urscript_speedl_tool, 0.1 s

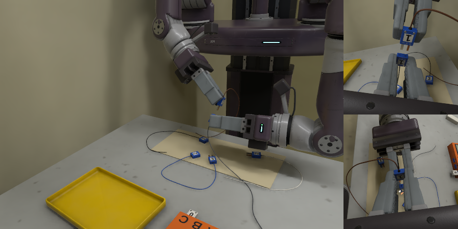R 89 217 567, 47 65 -61, -46 -40 -79, 15. L 87 266 543, -88 4 48, 46 41 79, 15. Camera 356, -2 41 91, 100 6 0

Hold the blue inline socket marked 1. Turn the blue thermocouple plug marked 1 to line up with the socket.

speedl(in_tool([-0.021, 0.001, 0.007, -0.02, -0.06, 0.01]), a=5) # right
rq_move(255) # right
speedl(in_tool([0.000, 0.000, 0.000, 0.00, 0.00, 0.00]), a=5) # left
rq_move(255) # left
